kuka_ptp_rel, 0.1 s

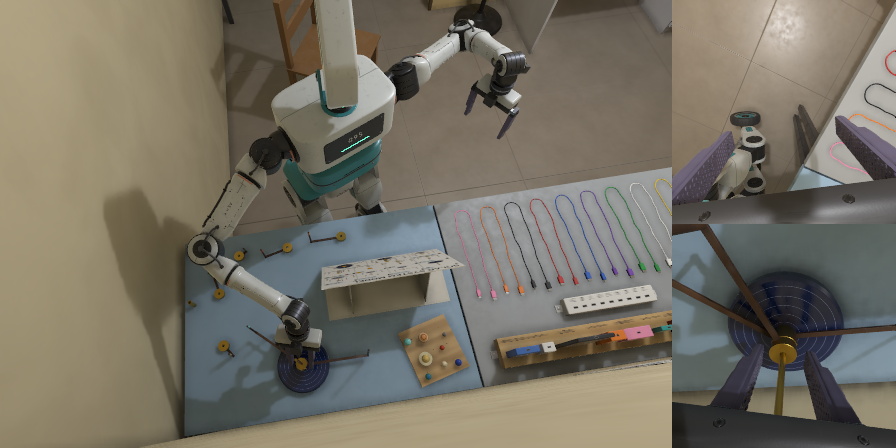R joints 69 66 -83 93 -122 70 74, 534 -463 76, 30 -25 -92, 65 76 0, 52. L joints 117 108 -90 128 -80 115 -58, 240 460 266, 0 0 -100, 99 17 0, 128. Torso joints 365. Base. Camera 728 -380 1395, -37 18 -91, 54 84 -5

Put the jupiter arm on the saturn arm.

R: PTP_REL {A1 2.48, A2 1.15, A3 1.48, A4 0.93, A5 3.36, A6 2.51, A7 -5.26}
R: GRIP(54.6)
L: PTP_REL {A1 -0.02, A2 -0.10, A3 -0.03, A4 -0.04, A5 0.00, A6 -0.02, A7 0.06}
